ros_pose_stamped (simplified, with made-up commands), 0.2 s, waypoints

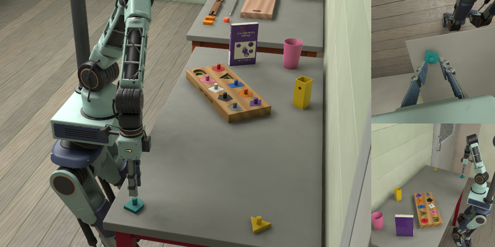R 263 -360 986, 0 1 -100, -11 99 0, 38. Base. Camera 677 -1547 1949, -19 84 -52, 98 22 1
pose: {position: {x: 0.2627, y: -0.3603, z: 0.9857}, orientation: {x: -0.056, y: 0.998, z: 0.003, w: 0.002}}
gripper: {position: 0.0375}
base: {forward: 0.0000, left: 0.0000, turn_left: 0.000}

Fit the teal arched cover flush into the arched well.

pose: {position: {x: 0.2624, y: -0.3663, z: 0.9817}, orientation: {x: -0.056, y: 0.998, z: -0.003, w: 0.002}}
base: {forward: -0.0001, left: 0.0001, turn_left: 0.000}
